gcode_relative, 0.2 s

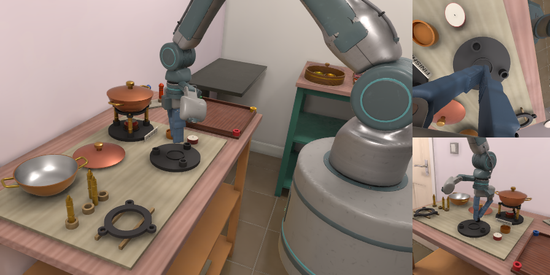R 545 -8 76, -8 4 -100, -84 53 8, 0. Camera 11 726 550, 45 -77 -46, -84 -54 8

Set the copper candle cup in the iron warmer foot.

G91 G1 X-0.6 Y0.5 Z-0.2 A-0.5 B-0.3 C0.0 S40.0
